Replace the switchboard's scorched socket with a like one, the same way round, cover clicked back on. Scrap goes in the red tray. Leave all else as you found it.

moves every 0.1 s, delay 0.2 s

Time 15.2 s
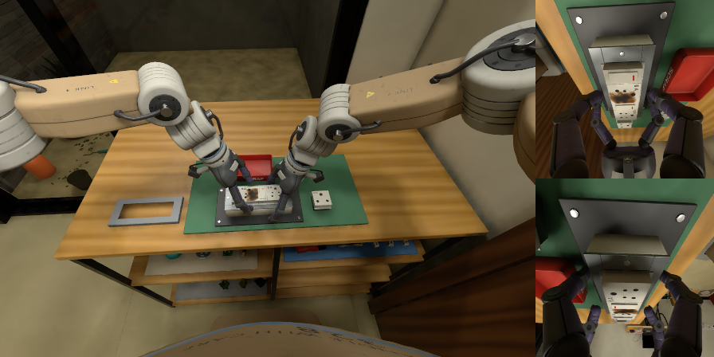C553 R499635331462593496507499400092t500445646i500554646e567539310 L486625330537593503493500600070t500545646i500458646e416547300

hold
Ri500499502 L501498499
hold
hold
Rt500500499
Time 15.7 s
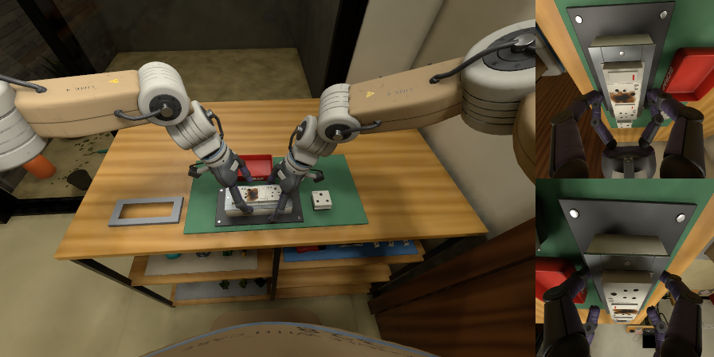C553 R499635331462593496507498400092t500445646i500554646e567539310 L486625330537593503493500600075t500546646i500455646e416547300

hold
Lt500488500i500512500
hold
Lt500488500i500512500
Rt500500501 Lt500488500i500512500
Lt500489500i500512500
Lt500496499i500506499
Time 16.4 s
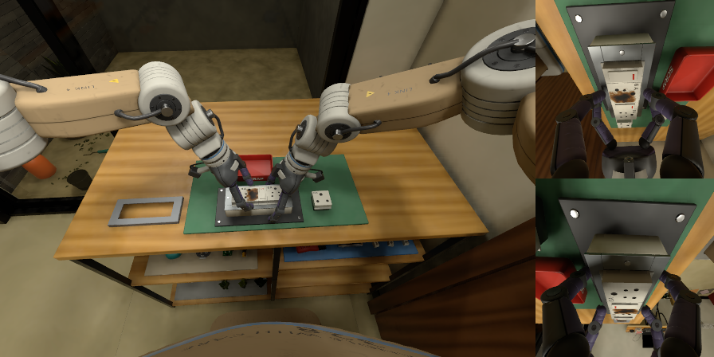C553 R499635331462593495507498400092t500445645i500554647e566539309 L486625330537593503493500600053t500535646i500465646e416547300

Lt500485495i500522493
Lt500472488i500540481
Lt500464482i500549471
Li500548473
L499497498t500464482i500550471
Rt500501499 L499494498
L499491498
L500488499
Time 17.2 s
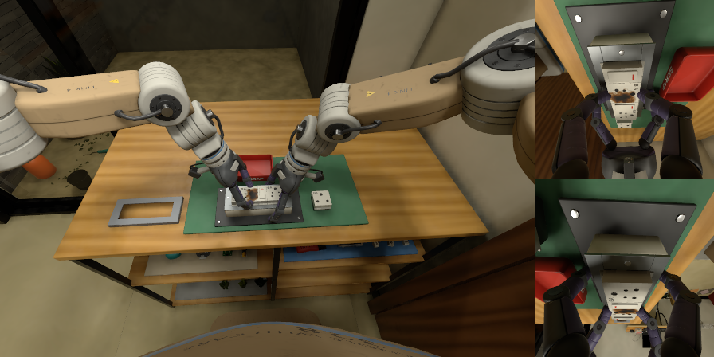C553 R499635331462593495507498400092t500445646i500554647e566539309 L486625330537593503493500600037t500526645i500473646e416547300

R501498497 L500483499500500499500
R501488497 L499482498
R500475498i500499500 L500483498
R500464499i500500499 L500483499
R500469499t500500501 L500487499
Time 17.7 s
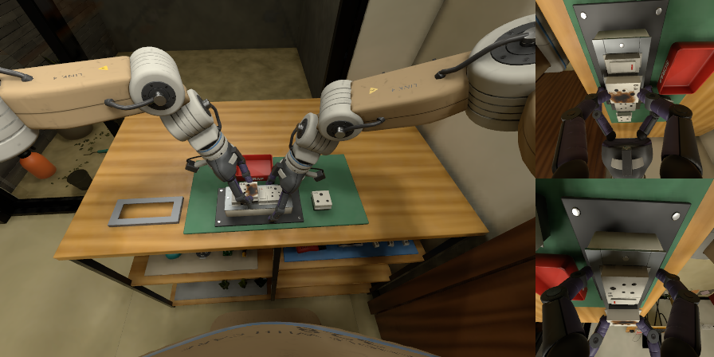C553 R500632330463593496507499400091t500446645i500554648e567538309 L486619330538593502493500600037t500526645i500472646e415544300

R500484499 L500493498
R500495499
L500499499
hold
R503497499501503499500t500512500i500488500 L500495500500498500500
